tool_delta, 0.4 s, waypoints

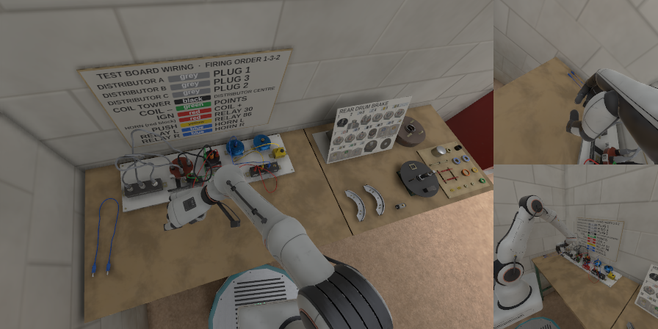R -131 843 160, -15 99 -3, -92 -15 -37, 8, tips 25 46 154, 25 87 157, 9 62 106, -14 57 94, -30 55 84. Base. Camera 989, 10 89 44, 99 -11 0

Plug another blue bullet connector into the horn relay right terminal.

R503631561497519517500t500500500i500500500m500500500r500500499l500500500 B500500500
